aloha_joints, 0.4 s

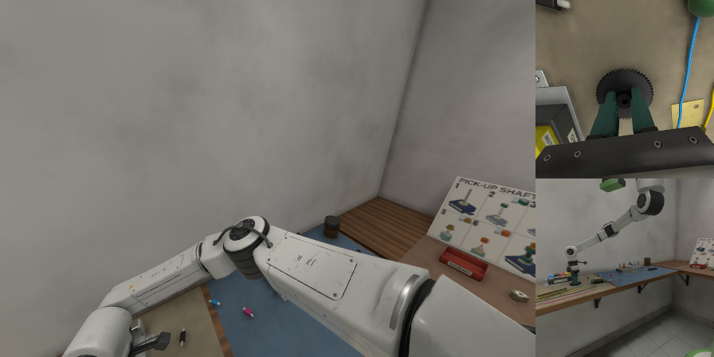R joints 22 76 -112 64 -94 65 152, 863 125 901, 0 0 -100, -96 28 0, 21. Torso joints 569. Base. Camera 493 117 1528, 51 -78 -37, -84 -55 0
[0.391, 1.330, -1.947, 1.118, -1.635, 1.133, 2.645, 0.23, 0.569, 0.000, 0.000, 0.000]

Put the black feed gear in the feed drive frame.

[0.458, 1.408, -1.933, 1.240, -1.614, 1.179, 2.678, 0.00, 0.569, 0.000, 0.000, 0.000]
